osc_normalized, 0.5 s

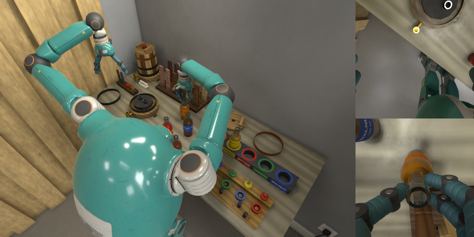R 500 97 966, 0 0 -100, 18 98 0, 14, tips 0 -15 145, 12 19 146, -12 15 146. L 306 398 1172, 0 0 -100, 42 -91 0, 126, tips 0 75 145, 12 -74 147, -12 -74 147. Base. Camera -219 -379 1726, 55 41 -72, 56 -83 -5

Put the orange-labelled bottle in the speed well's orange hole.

[-0.035, -0.169, 0.297, 0.006, -0.002, -0.006, 0.99, 0.000, 0.018, -0.013, 0.000, -0.019, -0.007, 0.000, -0.018, -0.007, 0.000, 0.000, 0.000, 0.000, 0.000, 0.000, -1.00, 0.000, 0.000, 0.000, 0.000, 0.000, 0.000, 0.000, 0.000, 0.000, 0.000, 0.000, 0.000]
